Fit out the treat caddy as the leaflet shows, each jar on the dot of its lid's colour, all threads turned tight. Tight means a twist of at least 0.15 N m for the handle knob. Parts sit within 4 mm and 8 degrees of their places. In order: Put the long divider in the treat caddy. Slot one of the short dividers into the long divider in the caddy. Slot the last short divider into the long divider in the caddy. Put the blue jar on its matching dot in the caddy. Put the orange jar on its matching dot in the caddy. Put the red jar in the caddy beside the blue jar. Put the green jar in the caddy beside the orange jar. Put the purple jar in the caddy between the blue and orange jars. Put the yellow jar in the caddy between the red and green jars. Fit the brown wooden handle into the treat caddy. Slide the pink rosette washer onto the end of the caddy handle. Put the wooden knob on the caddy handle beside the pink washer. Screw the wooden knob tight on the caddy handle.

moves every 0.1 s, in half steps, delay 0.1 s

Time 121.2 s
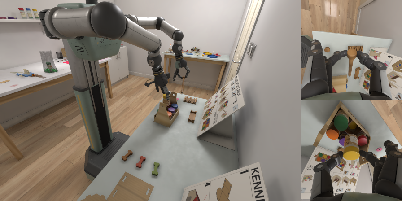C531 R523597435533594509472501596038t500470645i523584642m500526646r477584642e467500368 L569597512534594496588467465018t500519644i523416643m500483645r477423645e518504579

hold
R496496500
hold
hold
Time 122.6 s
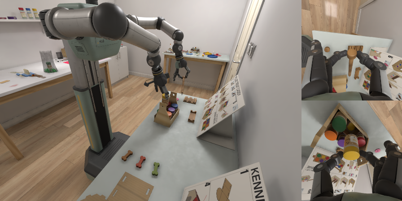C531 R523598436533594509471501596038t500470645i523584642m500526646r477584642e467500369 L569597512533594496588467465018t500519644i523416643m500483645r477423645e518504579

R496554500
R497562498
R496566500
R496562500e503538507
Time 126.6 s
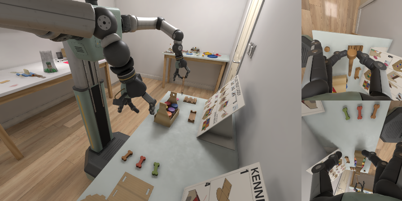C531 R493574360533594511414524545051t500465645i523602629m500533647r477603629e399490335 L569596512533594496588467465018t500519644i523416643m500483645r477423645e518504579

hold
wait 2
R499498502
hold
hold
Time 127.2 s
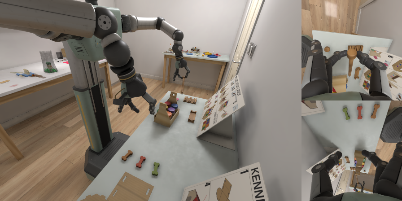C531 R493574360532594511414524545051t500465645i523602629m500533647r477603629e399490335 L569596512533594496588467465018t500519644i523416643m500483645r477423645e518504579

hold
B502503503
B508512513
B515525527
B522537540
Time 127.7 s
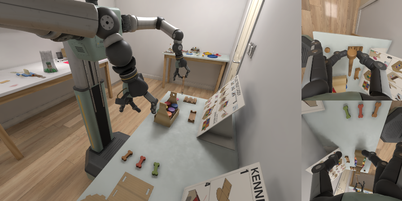C531 R499574363533594512413525543051t500465645i523602629m500533647r477603629e411490338 L570595517534594497588467467018t500519644i523416643m500483645r477423645e519504587

B526545548
B529549552
B528548551
B524543546
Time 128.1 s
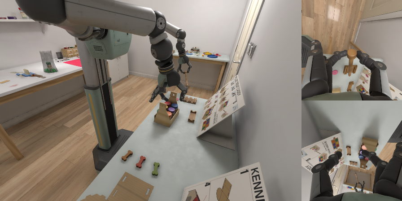C531 R531574389530594516408524532051t500465645i523602629m500533647r477603629e442490349 L583597550533594501592468479018t500519644i523416643m500483645r477423645e521504609

B519533536
B512521524
B505508510
hold
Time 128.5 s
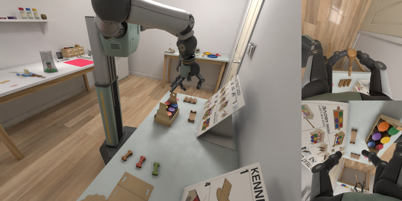C531 R555574414528594519405524521051t500465645i523602629m500533647r477603629e470490363 L588597580533594504594467489018t500519644i523416643m500483645r477423645e520504631

hold
R498500499
hold
Lm500541475
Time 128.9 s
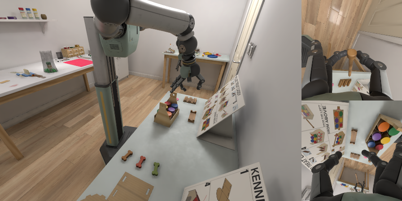C531 R554574412529594520405524521051t500465645i523602629m500533647r477603629e471490364 L587596579534594505594467489018t500519644i523416643m500483645r477423645e520504631

hold
hold
hold
hold
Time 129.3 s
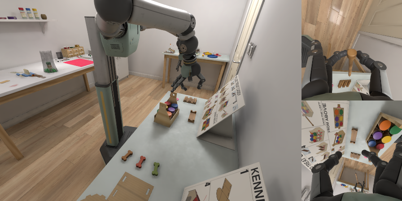C531 R555574414528594519405524521051t500465645i523602629m500533647r477603629e472490364 L588597580533594505594467489018t500519644i523416643m500483645r477423645e520504631

L493500473497506505500
L488504443494512510500
L482508414493516515500
L479508393491520518500
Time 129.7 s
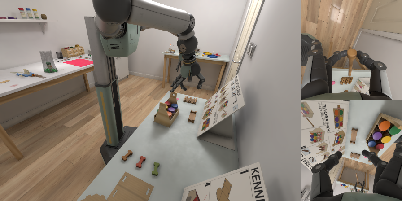C531 R555574414528594519405524521051t500465645i523602629m500533647r477603629e471490364 L586597572529596500595472485018t500519644i523416643m500483645r477423645e526504626

L477508385490522520500e563500435
L475508384490520520500e561498432
L472508385490520517500e556500428
L473506387490520517500
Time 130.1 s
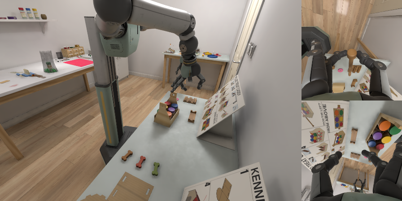C531 R555574413528594519405524521051t500465645i523602629m500533647r477603629e471490364 L581599549515598492595483473018t500519644i523416643m500483645r477423645e536504616

L474506386491520518500
L474508386492520516500
L474508386491518515500
L473506387491518515500
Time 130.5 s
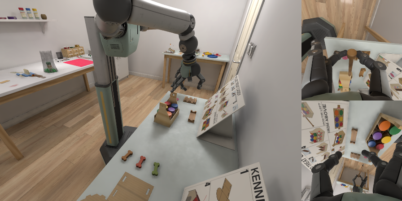C531 R555574413528594519405524521051t500465645i523602629m500533647r477603629e471490364 L575602520499599484590494458018t500519644i523416643m500483645r477423645e549507594

L474504400493516512500
L477504415492512509500
L483502443494508506500e510504452
L490500470496504502500
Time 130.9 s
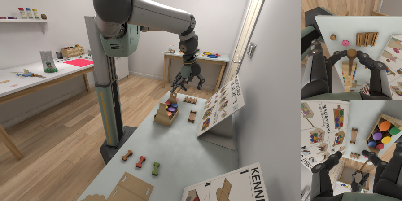C531 R555574413528594519405524521051t500465645i523602629m500533647r477603629e471490364 L570603501489597480586499449018t500519644i523416643m500483645r477423645e553510581

hold
hold
L498500503
hold
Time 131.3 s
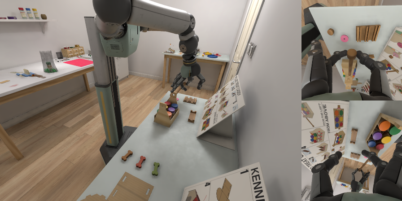C531 R555574413528594519405524521051t500465645i523602629m500533647r477603629e471490364 L569603497487597478585500447018t500519644i523416643m500483645r477423645e553509578

hold
L499498502
hold
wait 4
L499498506
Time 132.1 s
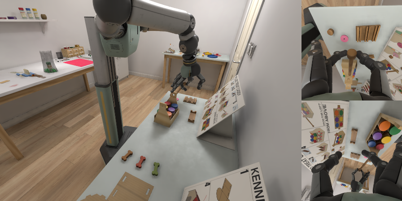C531 R555574413528594519405524521051t500465645i523602629m500533647r477603629e471490364 L569603496487597478585500447018t500519644i523416643m500483645r477423645e554510578

hold
hold
hold
L496498502499500502500
L493498500496500502500
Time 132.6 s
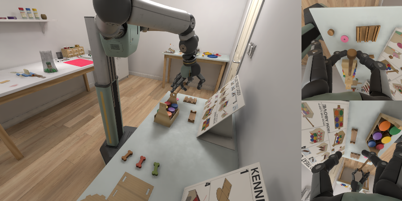C531 R555574413528594519405524521051t500465645i523602629m500533647r477603629e471490364 L569603497487597478585500447018t500519644i523416643m500483645r477423645e553509579

L493498500495500504500
L493498500495500504500
L494498499495500501500
L492498498495500501500
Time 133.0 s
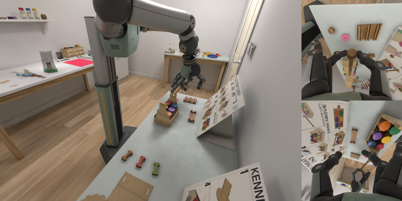C531 R555574413528594519405524521051t500465645i523602629m500533647r477603629e471490364 L568603497485596476585500447018t500519644i523416643m500483645r477423645e553510580

hold
L496496500
L490496489
L483498478
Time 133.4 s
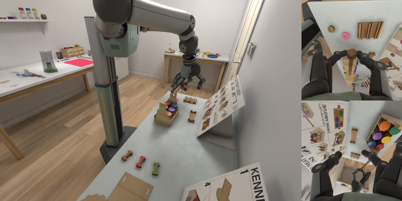C531 R555574413528594519405524521051t500465645i523602629m500533647r477603629e471490364 L567603496484595474585500447018t500519644i523416643m500483645r477423645e553511581

L482500475
L485498479
L485498482
L485498482
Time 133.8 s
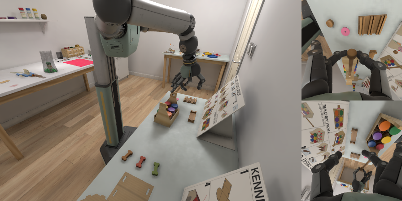C531 R555574413528594519405524521051t500465645i523602629m500533647r477603629e471490364 L564603491484595474585500447018t500519644i523416643m500483645r477423645e554512577

L485498482
L485498479
L480498471
L476500467
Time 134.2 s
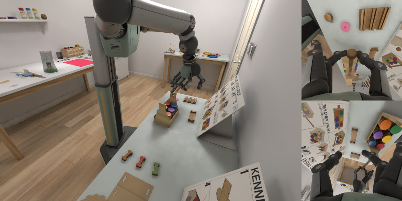C531 R555574413528594519405524521051t500465645i523602629m500533647r477603629e471490364 L561603486484595474585500447018t500519644i523416643m500483645r477423645e554512573

L471498459t500470484
L470498453
L470498453
L470498453
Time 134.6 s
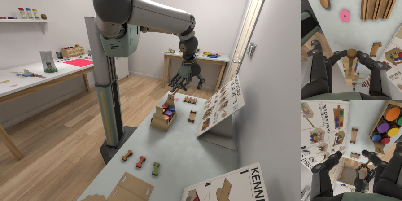C531 R555574413528594519405524521051t500465645i523602629m500533647r477603629e471490364 L555603477484595474585500447018t500519644i523416643m500483645r477423645e555514566

L471498456
L473498460
L475498464
L478498470
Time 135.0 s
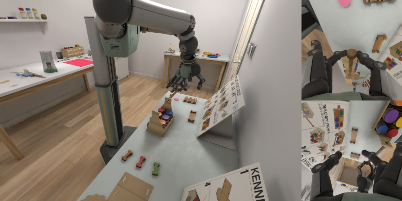C531 R555574413528594519405524521051t500465645i523602629m500533647r477603629e471490364 L549603467484595474585500447018t500519643i523416643m500483645r477423645e555515557

L482498475
L485498482
L488498488
L493498493
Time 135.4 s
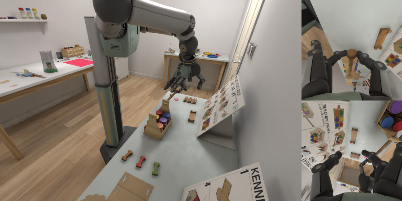C531 R555574413528594519405524521051t500465645i523602629m500533647r477603629e471490364 L546603461484595474585500447018t500519643i523416643m500483645r477423645e554516551

hold
hold
hold
hold
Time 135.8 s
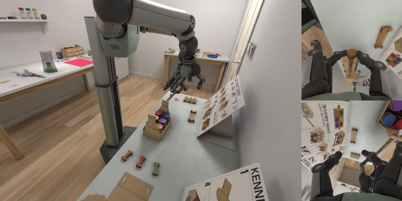C531 R555574413528594519405524521051t500465645i523602629m500533647r477603629e471490364 L545603460484595474585500447018t500519643i523416643m500483645r477423645e554516550

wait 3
L498498508500496500500
L498500511500494500500e501496505
L498500508
hold
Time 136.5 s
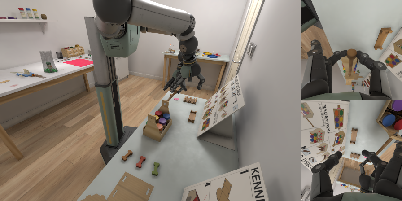C531 R555574413528594519405524521051t500465645i523602629m500533647r477603629e471490364 L545603461485595474586500450018t500519643i523416643m500483645r477423645e554515551

L497498501
L496498500
L495498497
L494498494
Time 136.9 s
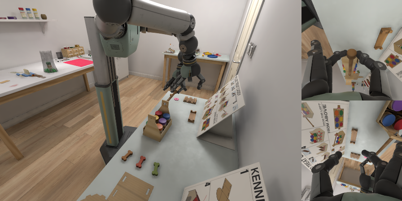C531 R555574413528594519405524521051t500465645i523602629m500533647r477603629e471490364 L544603460484595474586500450018t500519643i523416643m500483645r477423645e554515551

L493498493
L491498492
L490498489
L490498489
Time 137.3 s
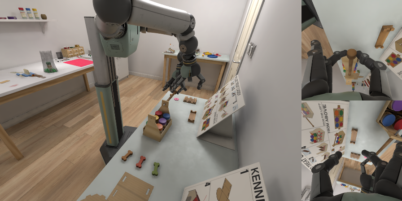C531 R555574413528594519405524521051t500465645i523602629m500533647r477603629e471490364 L543603458484595474586500450018t500519643i523416643m500483645r477423645e554516548

hold
L497498501
hold
hold
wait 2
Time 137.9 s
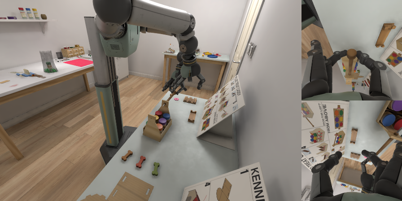C531 R555574413528594519405524521051t500465645i523602629m500533647r477603629e471490364 L542603457484595474586500450018t500519643i523416643m500483645r477423645e554516547

hold
R474510489515508495500t500497500m500504500
R447524475530516493500t500493500m500507500
R422532462540522489500t500493500m500507500
R408534455541524487500
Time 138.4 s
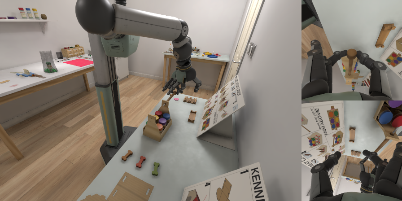C531 R548578410534589530408524532059t500461645i523602629m500538647r477603629e460496360 L542603457484595474586500450018t500519643i523415643m500483645r477423645e554516547

R398530452534524490500
R394526451523522493500
R394522451510518504500
R394518447500510516500e414534534
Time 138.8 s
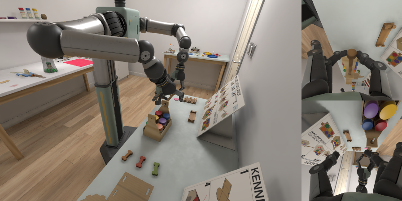C531 R526584398546578542417520552065t500458645i523602629m500541647r477603629e423513362 L542603457485595474586500450018t500519643i523415643m500483645r477423645e554516547

R398518445489502529500
R404520442481496538500
R423520453481494538500e519466488
R448516466484494530500e532462482
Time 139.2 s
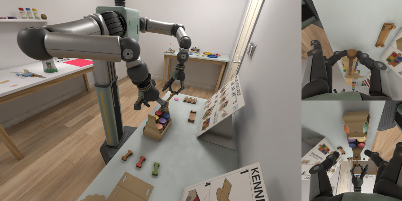C531 R504589386528590534415507552065t500458645i523602629m500541647r477603629e410516366 L542603457484595474586500450018t500519643i523415643m500483645r477423645e554516547

R473510483490496520500
R490502496496498507500 L498498503498498499500
L498498503
hold
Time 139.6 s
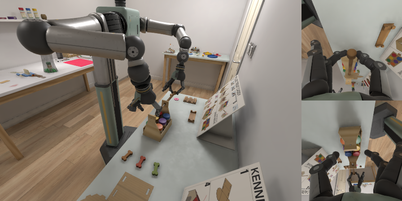C531 R499591382517594530413500550065t500458645i523602629m500541647r477603629e414511365 L542603457485595473587500450018t500519643i523415643m500483645r477423645e554516548

hold
hold
hold
hold
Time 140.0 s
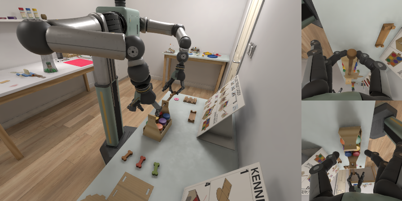C531 R499591382517594530413500550065t500458645i523602629m500541647r477603629e414511364 L542603457485595473587500450018t500519643i523415643m500483645r477423645e554516548

R500498504
R501498505
R500498504
hold
hold
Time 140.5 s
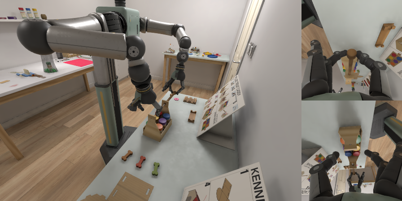C531 R499591383517594530413500550065t500458645i523602629m500541647r477603629e414511364 L542603457485595473587500450018t500519643i523415643m500483645r477423645e554516548

R505512508t500503500m500497500
R511528513500502500500t500506500m500494500
R511534513t500510500m500490500 L499498502
R506534513t500511500m500489500
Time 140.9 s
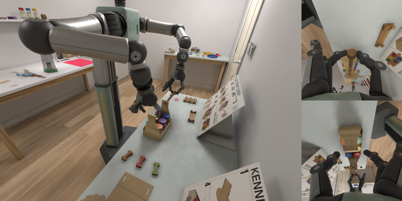C531 R501596384517594530414500551059t500461645i523602629m500537647r477603629e416511364 L542603457485595473587500450018t500519643i523415643m500483645r477423645e554516548

R503528511t500501500m500498500
R502518508t500509498i500498502m500486497r500497502
R499508506t500502500i500501500m500499500r500500501
Rt500505500m500496500r500501499
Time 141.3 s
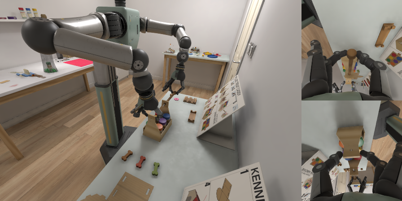C531 R502601386517594530414500551040t500469645i523602630m500527646r477601630e419510363 L542603457485595473587500450018t500519643i523415643m500483645r477423645e554516548

Rt500506499i500499500m500492499r500501500
Rt500517495i500496503m500475491r500496503
Rt500526491i500494505m500463483r500494505
Rt500523492i500494504m500467486r500494505
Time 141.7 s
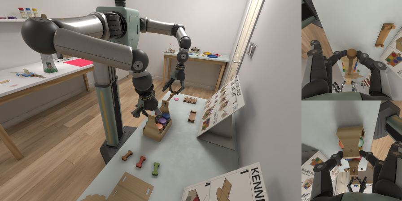C531 R502602386517594530414500551036t500471644i523597634m500525646r477600631e419510363 L542603457485595473587500450018t500519643i523415643m500483645r477423645e554516548

Rt500521493i500495503m500470488r500494505
Rt500519494i500497502m500473490r500494505
Rt500517495m500476491r500493505
Rt500515496i500501499m500478493r500493504
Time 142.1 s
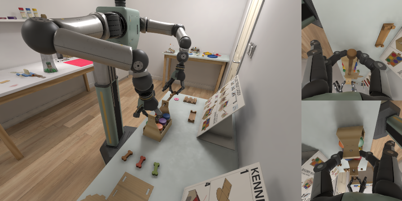C531 R502602386517594530414500551036t500471644i523587641m500525646r477593637e419510363 L542603457485595473587500450018t500519643i523415643m500483645r477423645e554516548

Rm500479493r500494504
Rt500514496r500494504
Rm500480494r500494503
R498496503t500513497m500481494r500497501
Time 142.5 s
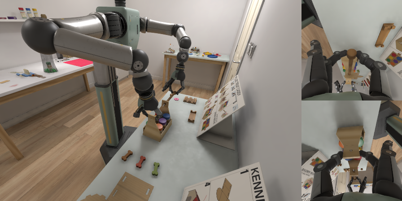C531 R502602386517594530414500551036t500471644i523584643m500525646r477586642e419510363 L542603457485595473587500450018t500519643i523415643m500483645r477423645e554516548

Rr500499500
Rr500497501
R499496502
Rm500482495r500496502
R500496504t500512497r500497501
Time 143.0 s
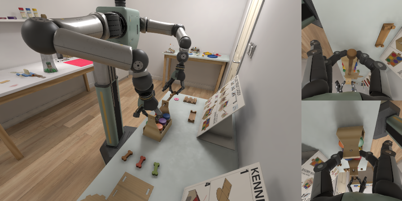C531 R502601386517594530414500551036t500471645i523584643m500525646r477580644e419510363 L542603457485595473587500450018t500519643i523415643m500483645r477423645e554516548

R502496508
R504496512m500483495
R507498519t500511497
R510498525
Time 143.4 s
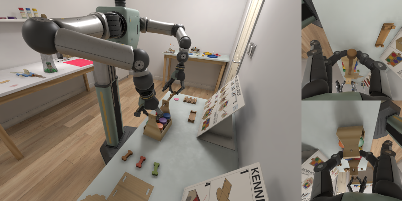C531 R503601387517594530414500551037t500471645i523584643m500525646r477577645e420510362 L542603457485595473587500450018t500519643i523415643m500483645r477423645e554516548

R514498530m500484495
R517496534
R518496537
R518496539
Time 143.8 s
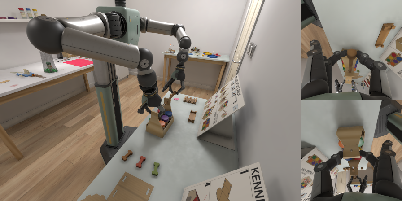C531 R506601394517594530414500551037t500471645i523584643m500525646r477577645e424510361 L542603457485595473587500450018t500519643i523415643m500483645r477423645e554516548

R520498540
R520498540
R519496538
R518496537
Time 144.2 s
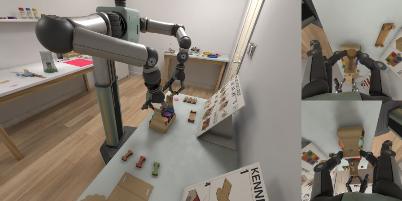C531 R511601402517594529414500551037t500471645i523584643m500525646r477577645e431509360 L542603457485595473587500450018t500519643i523415642m500483645r477423645e554516548

R517496534
R516496531
R512498526
R508498521
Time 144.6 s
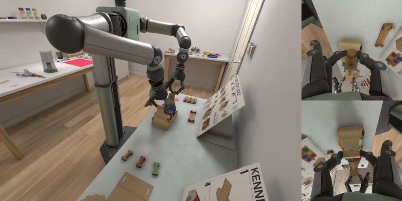C531 R515601408517594529414500551037t500471645i523584643m500525646r477577645e438508359 L542603457485595473587500450018t500519643i523415642m500483645r477423645e554516548

R505496515
R502496508
hold
R500498504
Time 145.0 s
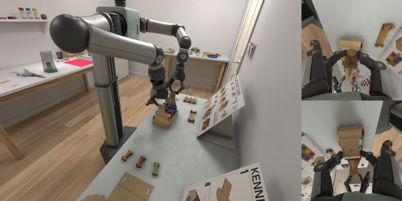C531 R516601411517594530414500551037t500471645i523584643m500525646r477577645e441508358 L542603457485595473587500450018t500519643i523415642m500483645r477423645e554516548

hold
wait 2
L495498497500502500500
L494498491499504502500
hold
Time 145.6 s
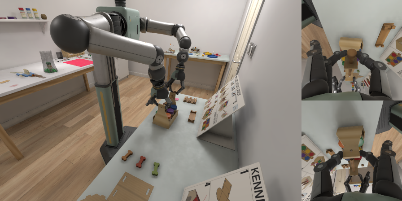C531 R516601411517594530414500551037t500471645i523584643m500525646r477577645e442508358 L542603456485595473586500450018t500519643i523415642m500483645r477423645e554516547

L498498499
L496498500
L494498499
L495498497
